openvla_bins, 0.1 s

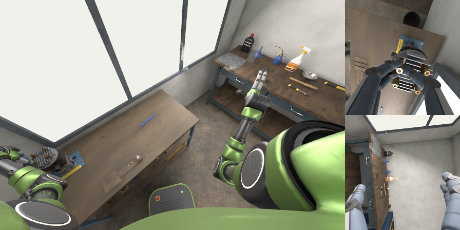R 487 -180 726, 46 -73 51, 0 -57 -82, 126, tips 0 -87 139, 12 86 140, -12 85 140. L -828 272 710, 6 62 79, -80 -45 41, 0, tips 0 8 146, 12 -9 147, -12 -10 147. Base. Camera 1028, 0 -57 -82

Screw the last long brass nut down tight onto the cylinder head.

128 128 128 128 128 128 254 128 128 128 128 128 128 128 128 128 128 126 125 128 128 128 0 128 128 128 128 128 128 128 128 128 128 128 128
